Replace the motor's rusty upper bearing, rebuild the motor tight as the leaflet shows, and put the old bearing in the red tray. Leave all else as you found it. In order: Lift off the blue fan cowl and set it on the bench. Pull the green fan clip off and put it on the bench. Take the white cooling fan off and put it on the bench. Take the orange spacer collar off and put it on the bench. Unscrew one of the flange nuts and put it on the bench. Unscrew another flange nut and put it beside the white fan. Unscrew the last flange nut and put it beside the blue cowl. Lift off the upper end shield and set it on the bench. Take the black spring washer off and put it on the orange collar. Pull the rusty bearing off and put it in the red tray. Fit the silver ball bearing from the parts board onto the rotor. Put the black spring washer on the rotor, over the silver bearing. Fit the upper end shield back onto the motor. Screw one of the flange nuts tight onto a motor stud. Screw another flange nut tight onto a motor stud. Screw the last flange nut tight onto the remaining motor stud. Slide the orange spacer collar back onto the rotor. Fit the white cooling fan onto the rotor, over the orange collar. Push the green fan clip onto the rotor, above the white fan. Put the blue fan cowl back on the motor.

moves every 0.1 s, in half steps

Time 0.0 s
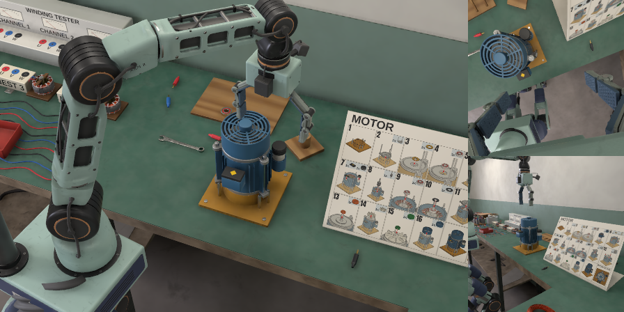C546 R514753515500600500587500450138e434682478

R500500500500500500460
R494500511500510500460
R485500528500526500460
R470504556499552502460
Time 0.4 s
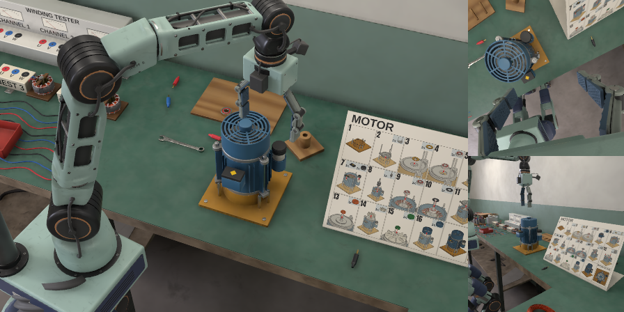C546 R512753519500600500578500438111e434682478

R455508585500580500460
R450522598500590500460
R449536595500588500460
R461546572500570500469
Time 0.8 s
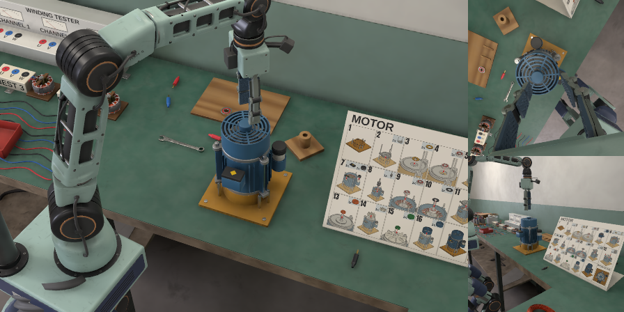C546 R501759539500600500526500403053e433683483

R479544539500538500500
R493532512502516501500
hold
hold
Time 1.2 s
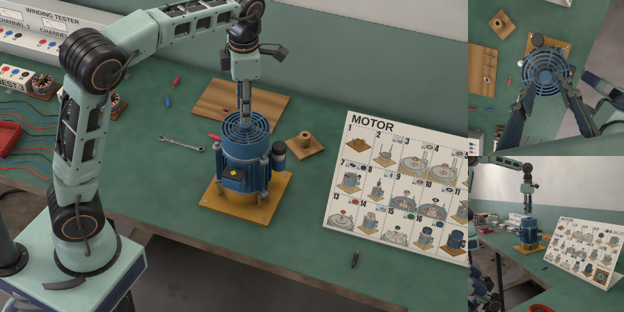C546 R499765542500600500514500401044e434683484

hold
hold
R502512501
R504526502501498498500
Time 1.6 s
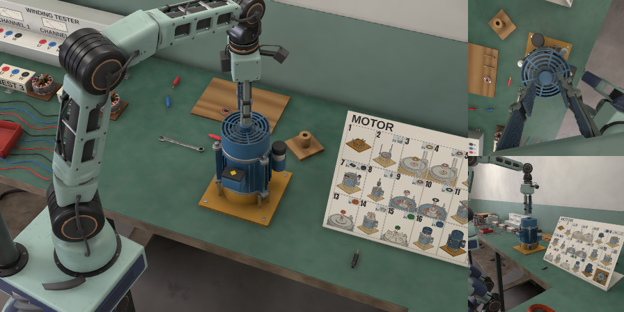C546 R499766542500600500514500401043e434683484

R504538500
R503542499
R502532501
R500520500500500500476
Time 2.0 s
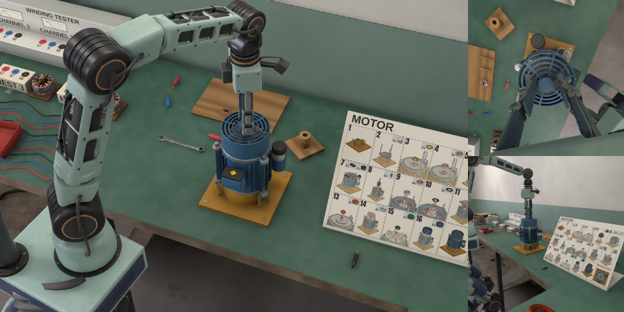C546 R500774542500600500515500401044e436684485

hold
R500502500
hold
hold
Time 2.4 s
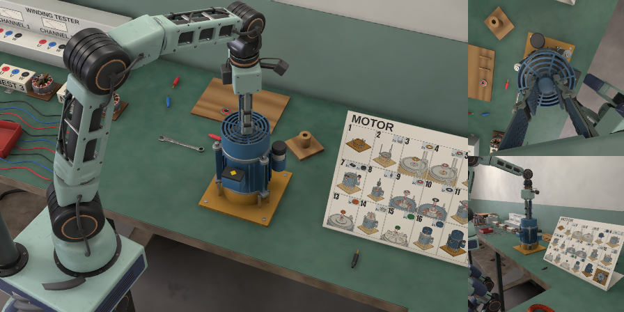C546 R500774542500600500515500401030e436684485

hold
hold
hold
hold
hold
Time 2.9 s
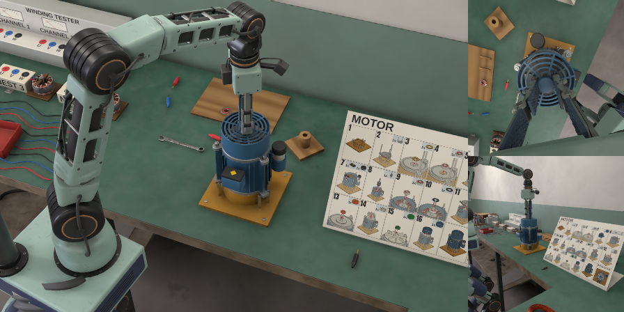C546 R500774542500600500515500401030e436684485

R500492500
R500478500
R500458500
R501450498
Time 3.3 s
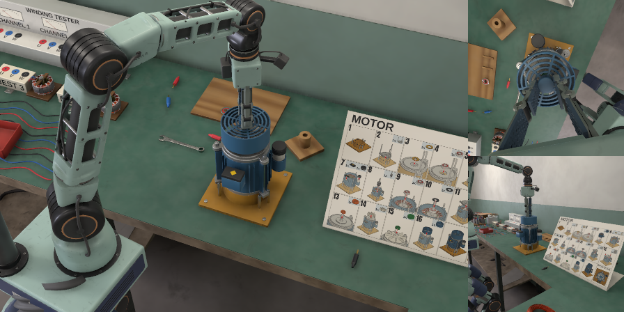C546 R500768542500600500515500401030e435683485

R506448494
R511448483
R532466453
R552488424
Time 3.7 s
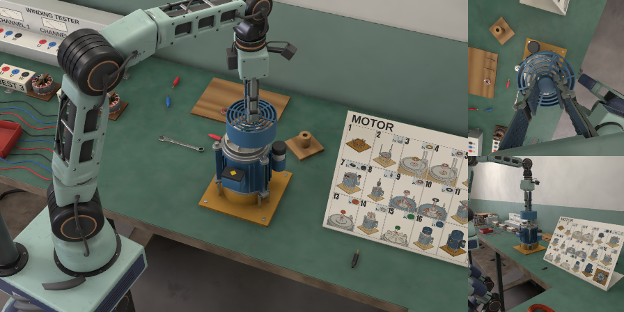C546 R505759535500600500515500401030e434683483

R563504407
R565514403
R563534407
R561556412e536510479
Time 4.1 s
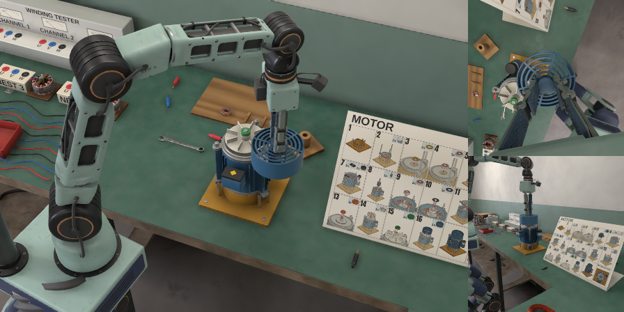C546 R519765514500600501515501401030e438684480

R549580426500500500500
R537596443
R528610460
R519616474
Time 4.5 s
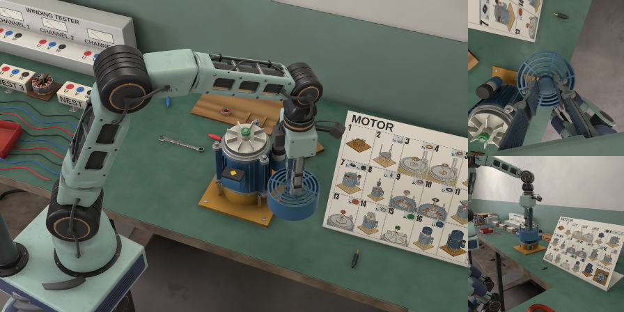C546 R527787503499600501515501401030e448687477

R508622484
R503620495
R500610500
R499594502
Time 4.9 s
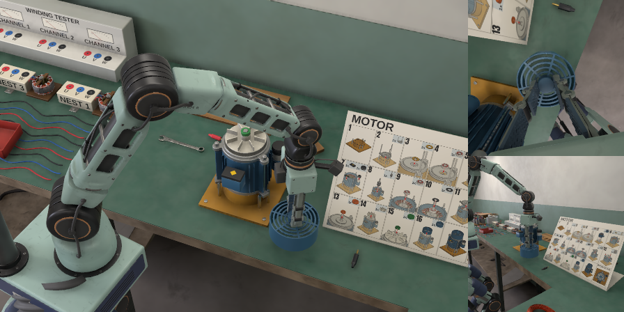C546 R528812501500600501515501401030e458693478

R500564500
R500536500500500500514
R497514501
hold
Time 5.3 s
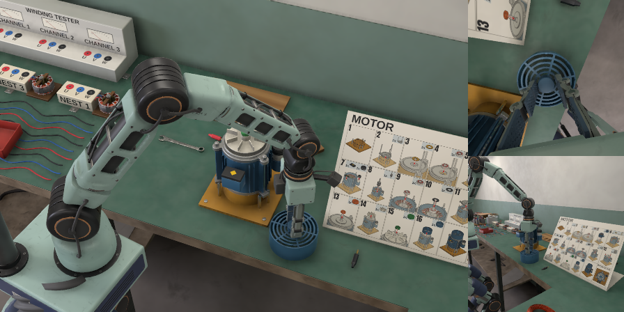C546 R528819501500600501515501401043e463695478

hold
R500502500
hold
hold
R500484500
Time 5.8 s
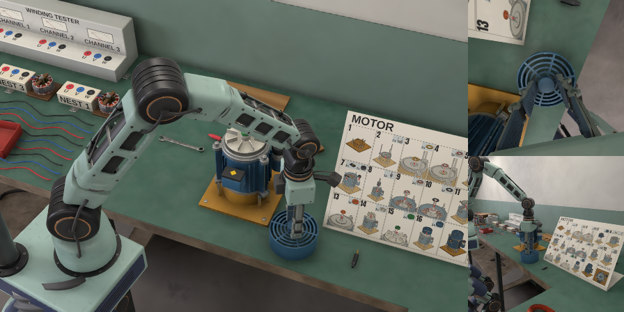C546 R528819501500600501515501401043e463695478

R500462500
R498428504
R494404506e455472492
R491392513e449472493
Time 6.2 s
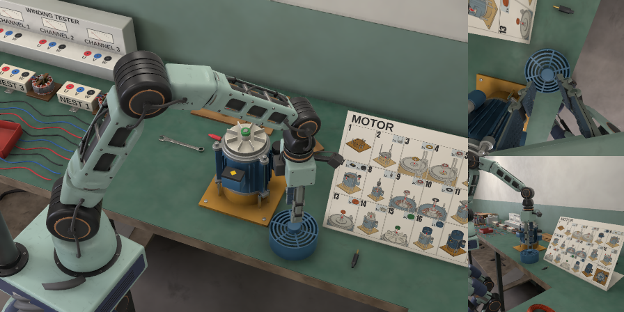C546 R528802502500600501515501401044e456691477

R484392521500500500494e450474500
R476396537e452478506
R466406550
R456422565
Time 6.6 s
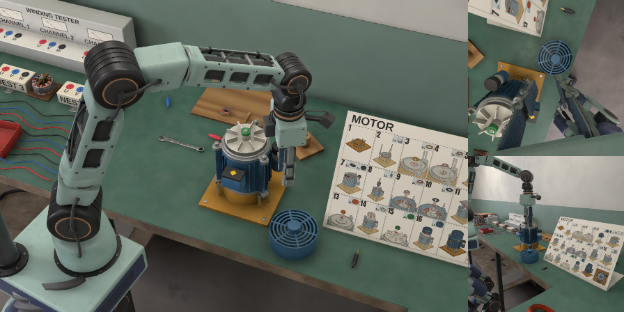C546 R521780511501600501515501401038e444686478

R447440578
R441460589
R438478594
R439494592
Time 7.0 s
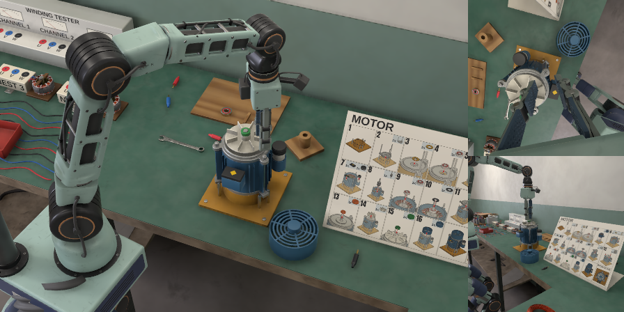C546 R508772531501600501515501401038e437684482

R441504584
R458516562
R478528533
R491532513
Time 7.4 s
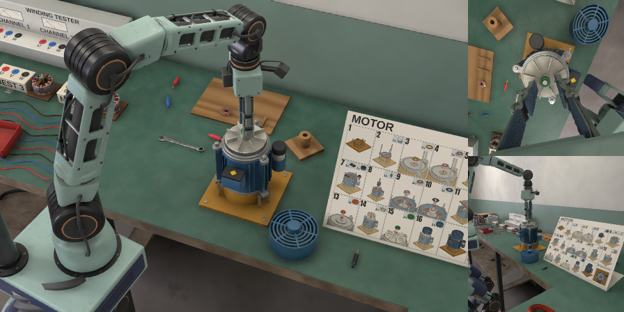C546 R500777542500600500515500401038e436684485

R497524505
R500512500
R501504498500500500474
hold
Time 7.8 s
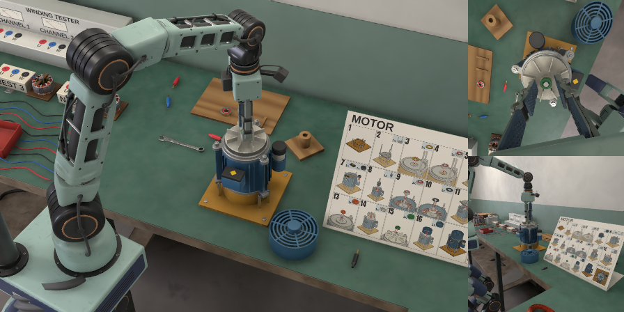C546 R500779542500600501515501401035e437684486

hold
hold
hold
hold
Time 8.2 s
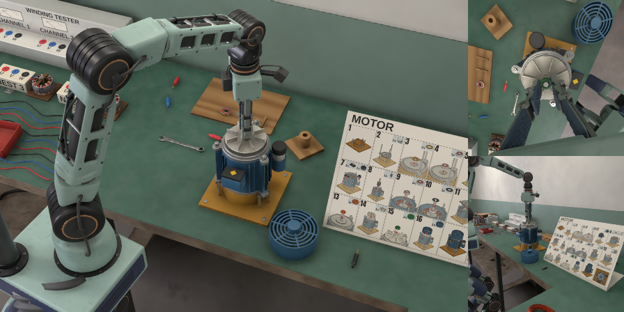C546 R500779542500600501515501401021e437684486

hold
hold
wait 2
R500488500
R501476498
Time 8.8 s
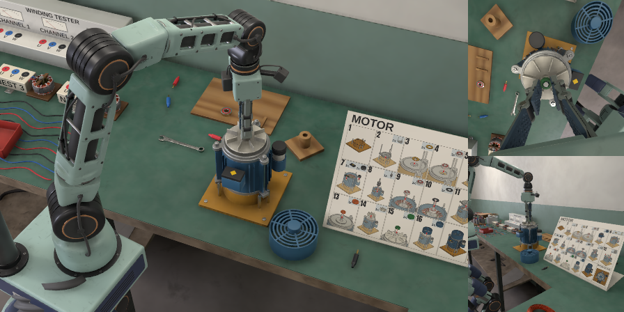C546 R500778542500600501515501401021e437684485

R508468489
R523470474
R548480444
R567494418
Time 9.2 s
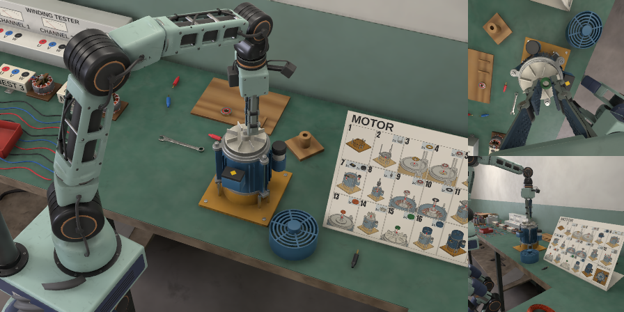C546 R505772536500600501515501401021e437684484

R580500405
R582502401e537510477
R580508402
R580518402
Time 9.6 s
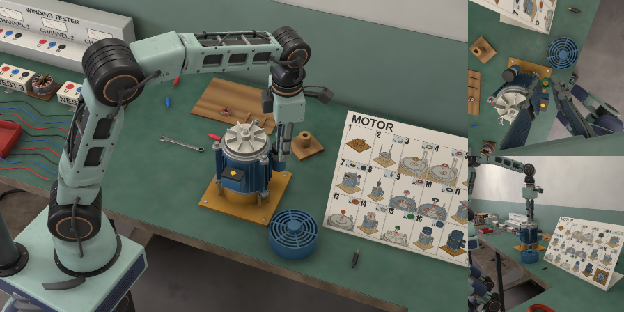C546 R523773515500600501515501401021e445686479

R577534407
R574552413
R567572422
R556590433
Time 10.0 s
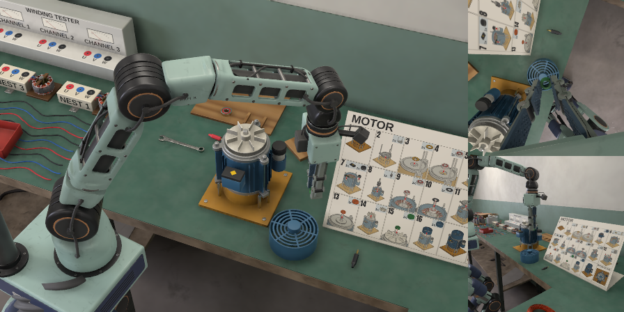C546 R540784495499600501515501401021e457692475

R544606447
R536616458
R524620472e553542485
R517624482e550544486
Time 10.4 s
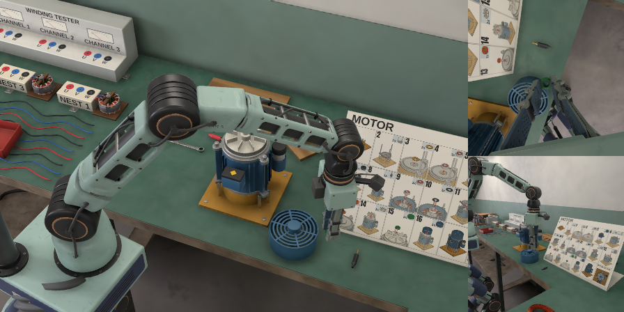C546 R548808486499600501515501401021e470701472

R510616490
R505602496
R500568500
R497540501500500500517
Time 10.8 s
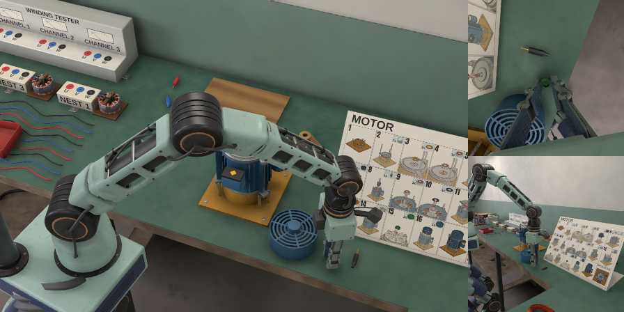C546 R549830484500600501515501401021e479709471

R499516502
hold
hold
hold
hold
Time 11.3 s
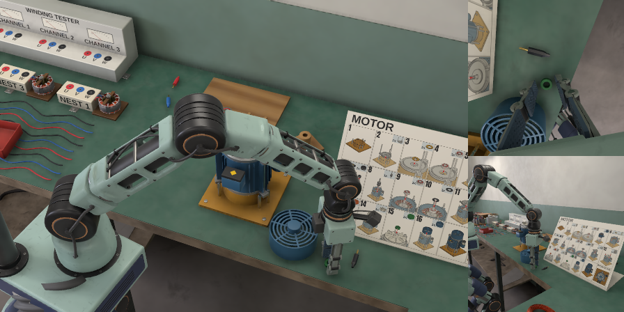C546 R549832484500600501515501401038e480710471

R500482500
R500458500
R499424502
R495400504
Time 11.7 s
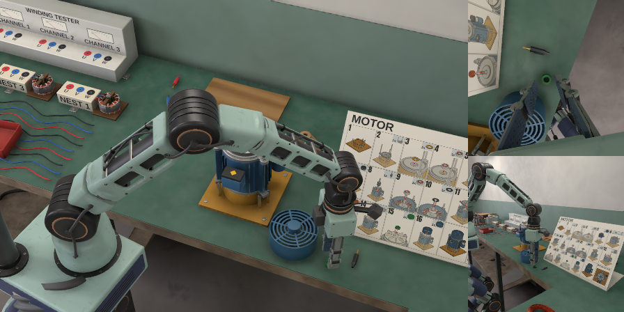C546 R549823484500600501515501401038e476706471

R490388510
R486386518500498500540
R479388527500496500540
R471392537499496502540
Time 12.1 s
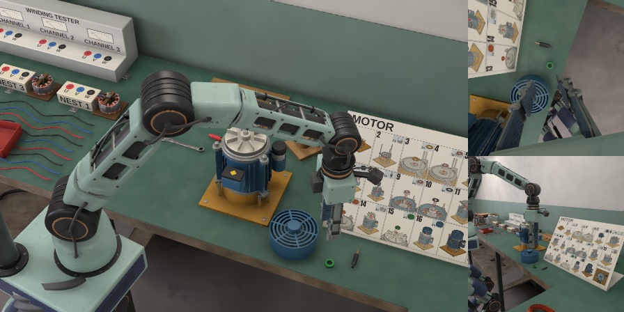C546 R546798488501600501516501401050e465697473

R461402547499494502540e452468509
R453410559500492500540
R442426566500492500535
R435444579501490503500
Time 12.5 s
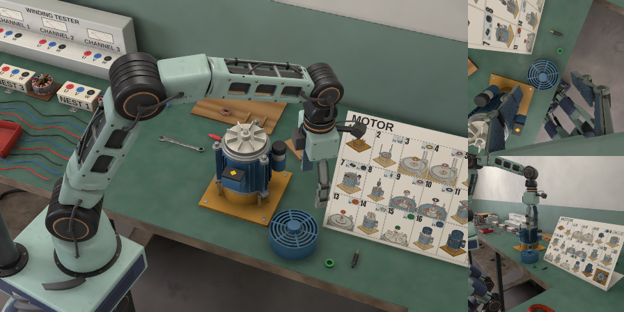C546 R535778500501600501521500402105e452689476

R431464586501490503500
R428476588501488503500
R425488589499488502500
R424496591500488500500
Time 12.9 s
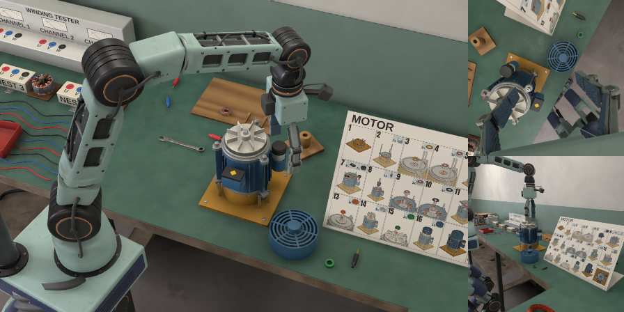C546 R519772519500600500530500405112e442685480

R426500592502490501500
R428502588502490501500
R440512574501490503500
R452524556499492502500
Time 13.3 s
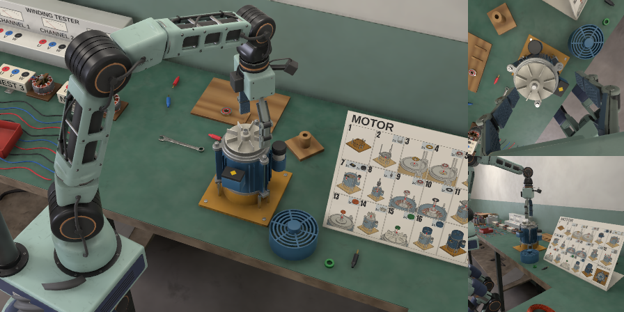C546 R504773538500600500537500407112e437684484

R473546533
R490560515502498501500
R499548502
R501530498
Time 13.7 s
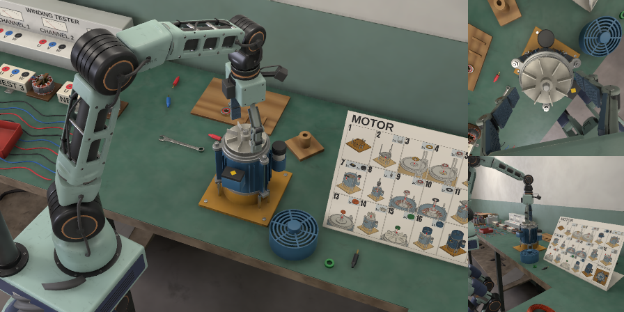C546 R500784542500600500539500408112e439685486

R500514500
R500504500500500500476
hold
hold
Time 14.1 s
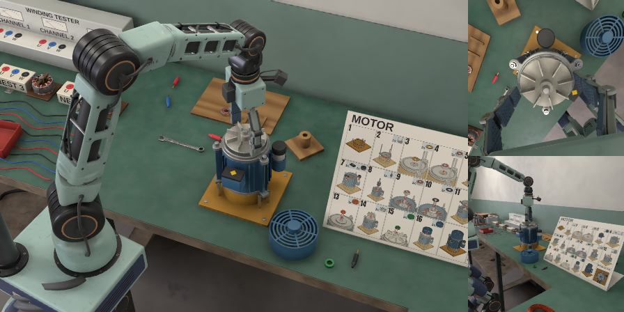C546 R500785542500600500539500408101e440685486

hold
hold
hold
hold
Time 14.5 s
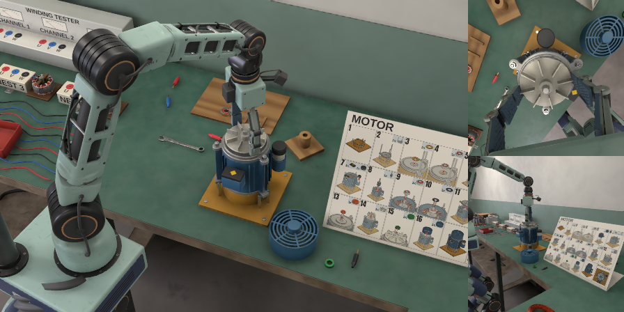C546 R500785542500600500539500408098e440685486

hold
R502490501
R500476500
R500460500
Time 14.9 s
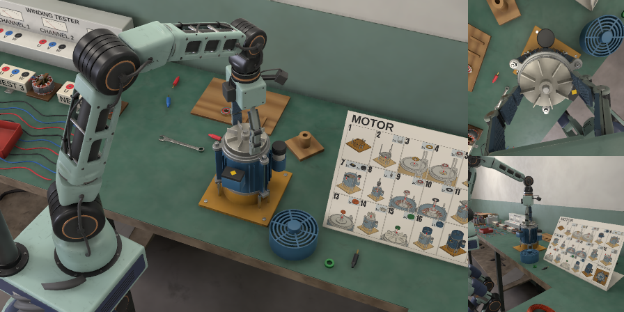C546 R500784542499600500539500408098e439685486

R497450501
R484452505
R462460512
R427476522
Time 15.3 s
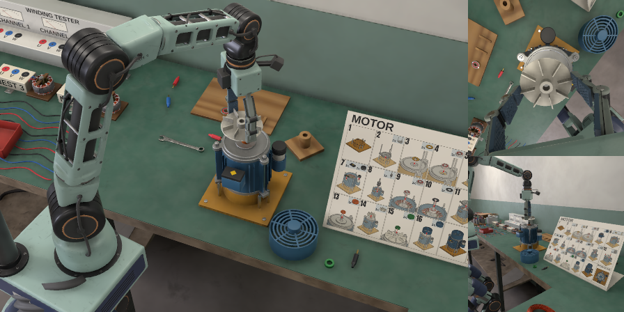C546 R496775544500600501539501408097e434683485

R401496529500500500500
R387500533
R385500534
R386502535
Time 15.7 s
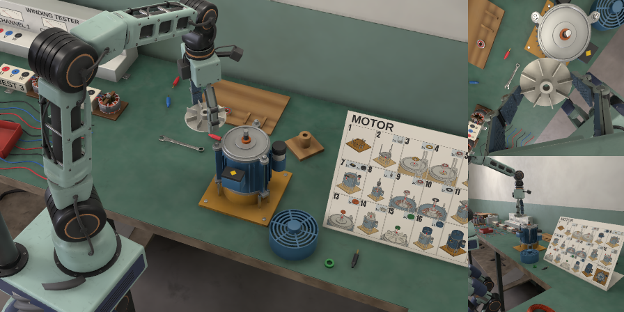C546 R473774550501600501539500408097e421681482

R385506534
R387516533
R392530533
R399548532
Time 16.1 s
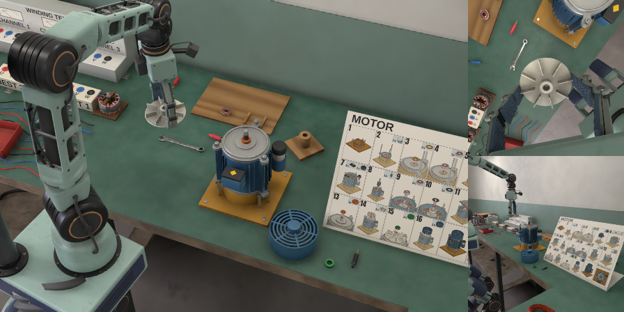C546 R448778557501600500539500408097e414680480

R406562527
R420580523
R432592521e543506539
R448602517
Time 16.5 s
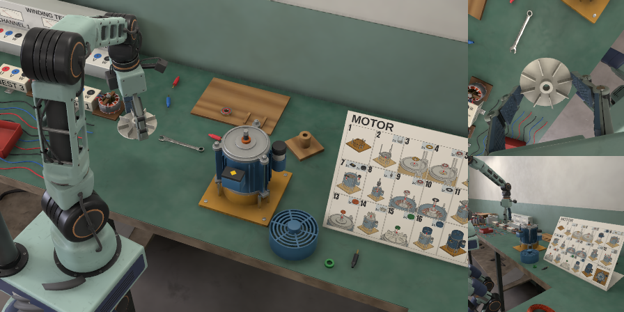C546 R429795562500600500539500408097e419681487

R461610513
R472614510
R481616506
R489604503
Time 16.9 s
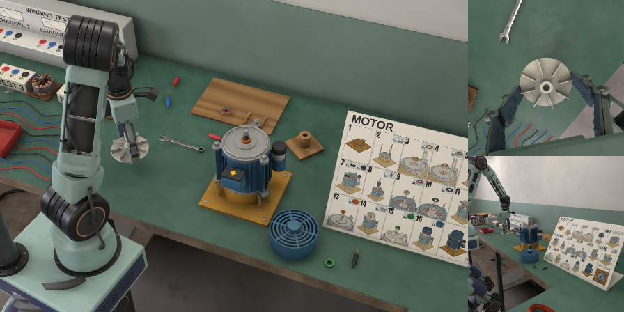C546 R422819564499600500539500408097e432687503

R496588500
R500560500501500498500
R503536499501500498515
R503514499
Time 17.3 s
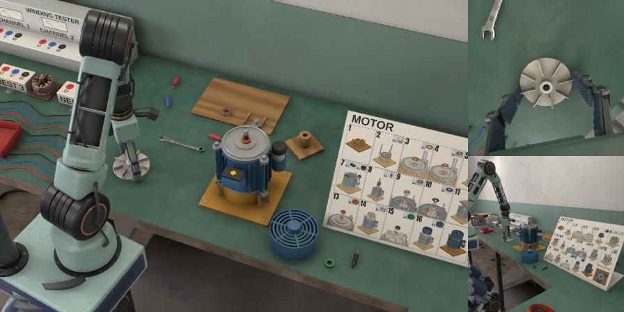C546 R422833564500600500539500408097e435692514

hold
hold
hold
hold
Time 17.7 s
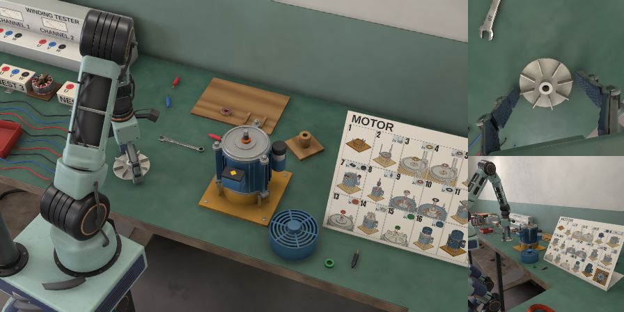C546 R422834564500600500539500408112e435693514

R500500500
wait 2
R500478500
R500452500
R503418499e487468436
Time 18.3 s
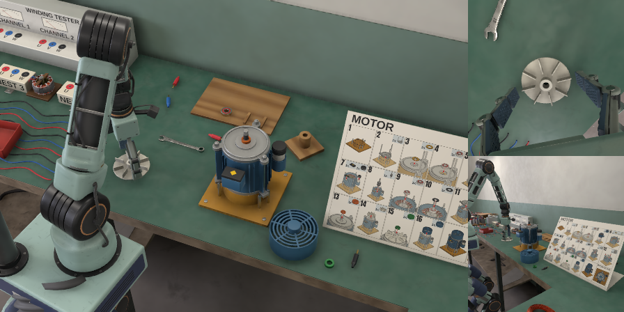C546 R422829564500600501539501408112e434690510

R507392499
R514378496
R522378493499500502460
R535380489499500502460
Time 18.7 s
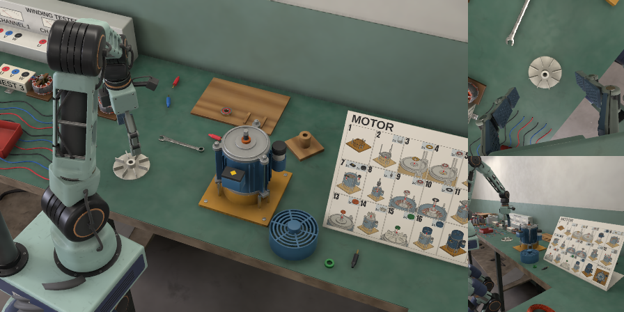C546 R425804564500600501539501408111e424682491

R549388485499500502460
R565396480497500501460
R581410475498500499460
R599426471498500499462
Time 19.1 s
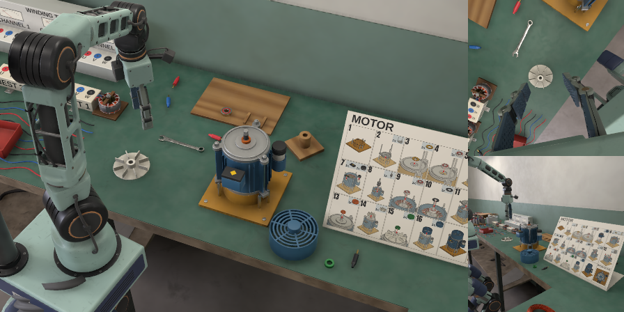C546 R438781560500600501539501408062e413680481

R611446466
R618468466
R621482465
R621492465
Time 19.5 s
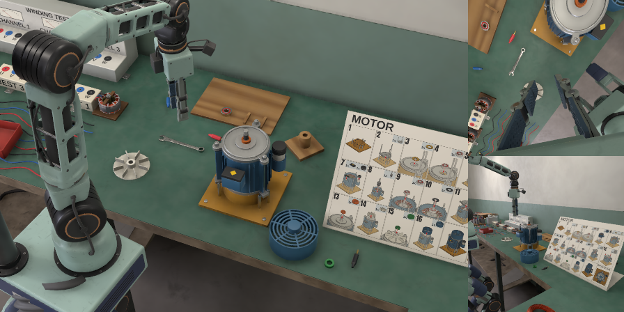C546 R463772553500600501539501408038e417680481

R624498464
R622502463
R619504464
R599512471
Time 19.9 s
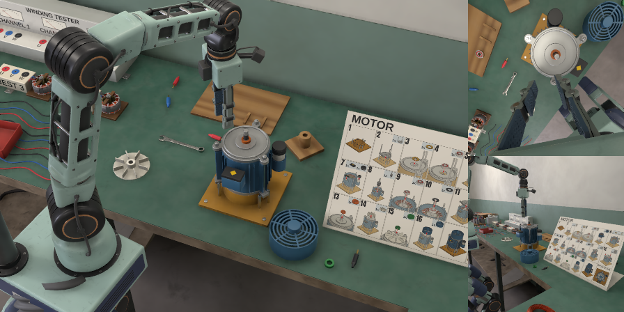C546 R490772545499600500539501408038e431682484

R568524479e549514501
R535544489
R511558497
R499550502
